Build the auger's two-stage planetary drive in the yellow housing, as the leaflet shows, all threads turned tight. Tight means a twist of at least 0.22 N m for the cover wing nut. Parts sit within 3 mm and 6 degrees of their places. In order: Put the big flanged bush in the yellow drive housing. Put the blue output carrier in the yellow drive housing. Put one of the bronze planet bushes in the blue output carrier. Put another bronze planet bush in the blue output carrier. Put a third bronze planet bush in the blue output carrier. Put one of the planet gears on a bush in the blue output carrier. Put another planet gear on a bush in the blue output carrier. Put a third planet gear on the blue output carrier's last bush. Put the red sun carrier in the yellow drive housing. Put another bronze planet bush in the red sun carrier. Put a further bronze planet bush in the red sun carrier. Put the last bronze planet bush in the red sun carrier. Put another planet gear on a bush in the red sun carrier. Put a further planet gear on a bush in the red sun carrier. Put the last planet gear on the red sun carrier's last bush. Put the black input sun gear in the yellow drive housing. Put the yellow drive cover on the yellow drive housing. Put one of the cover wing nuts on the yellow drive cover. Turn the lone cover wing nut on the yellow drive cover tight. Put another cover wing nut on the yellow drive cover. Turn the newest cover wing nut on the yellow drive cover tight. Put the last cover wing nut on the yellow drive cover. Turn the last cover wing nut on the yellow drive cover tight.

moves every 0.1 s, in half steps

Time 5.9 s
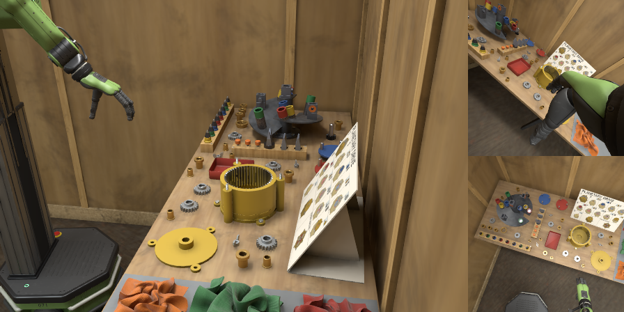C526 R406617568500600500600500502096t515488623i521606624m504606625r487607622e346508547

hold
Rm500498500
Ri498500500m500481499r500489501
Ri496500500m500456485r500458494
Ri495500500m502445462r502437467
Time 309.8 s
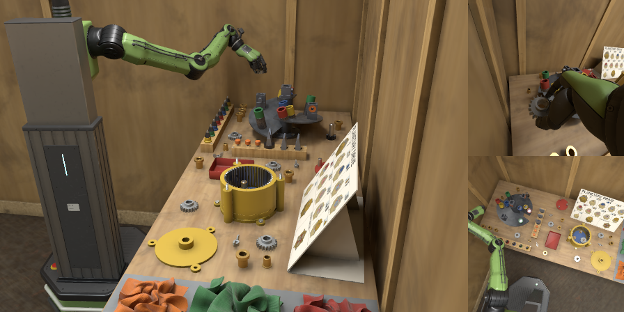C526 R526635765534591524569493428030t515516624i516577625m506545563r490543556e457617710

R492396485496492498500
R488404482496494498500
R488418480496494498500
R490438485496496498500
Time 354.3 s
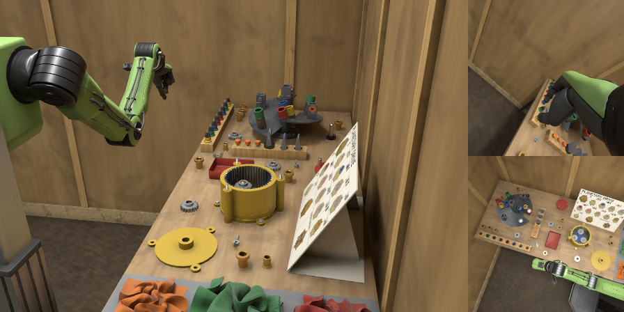C526 R436622638515597517505482598015t514526624i515568625m507544574r490540566e419620547

R500500502 B518500500
B526500500
B534500500
B542500499
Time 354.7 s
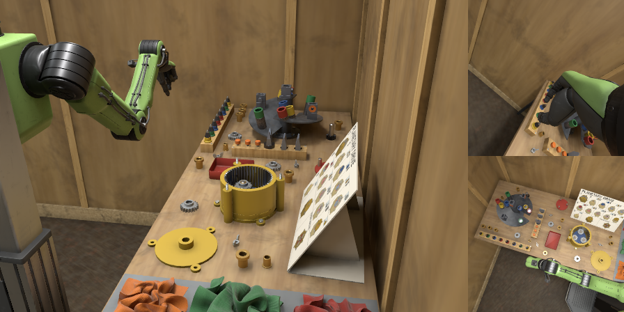C526 R438622650515597517505482598015t514526624i515568625m507544574r490540566e421620557

B549500499
B554500499
B559500500
R500502502 B564500500
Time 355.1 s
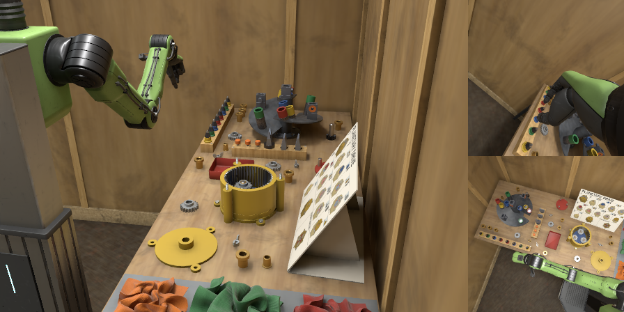C526 R443622673515597517505482598015t514526624i515568625m507544574r490540566e426620579

B568500501
B570500501
B572500501
R500500500 B573500501
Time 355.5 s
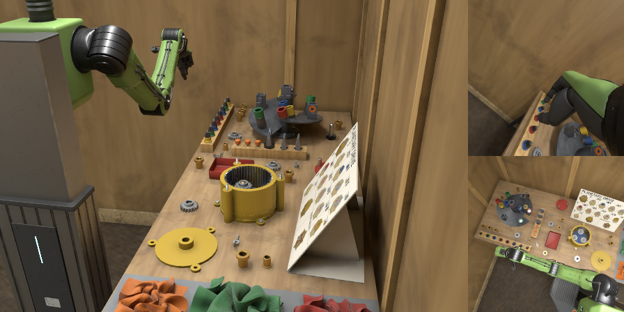C526 R449622703515598517505483598015t514526624i515568625m507544574r490540566e432620608

B573500501
B572500501
B570500501
B567500501
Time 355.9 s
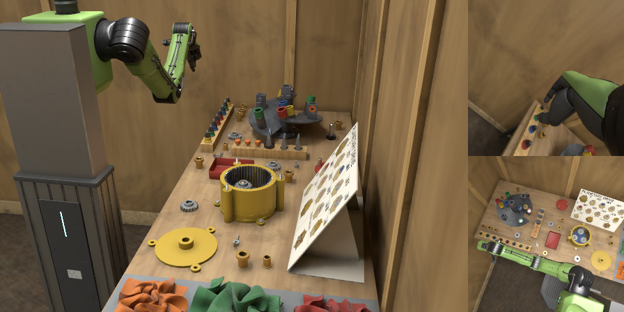C526 R454622733515598517504483598015t514526624i515568625m507544574r490540566e438620638

B562500501
B557500501
B552500501
B546500500
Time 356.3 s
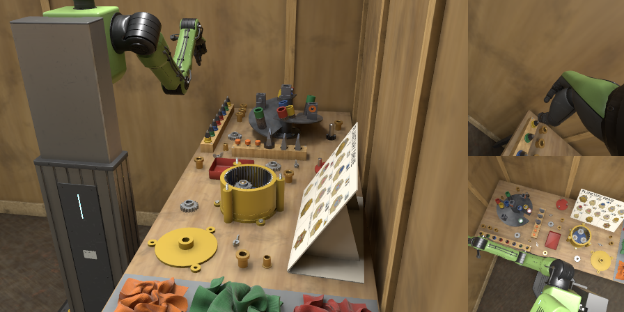C526 R458623756515598517504483598015t514526624i515568625m507544574r490540566e442620662

B539500500
B531500500
B524500500
B516500500
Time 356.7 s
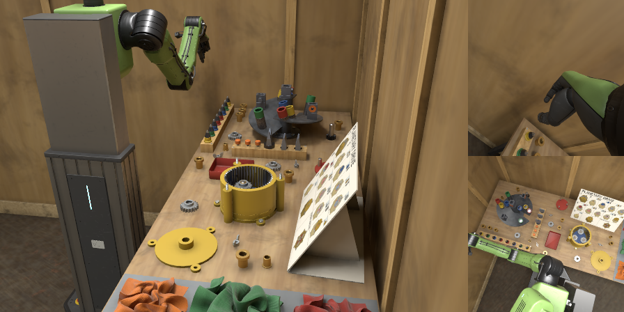C526 R461623768515598516504483598015t514526624i515568625m507544574r490540566e445620676

hold
B502500498
B501500491
B503500482
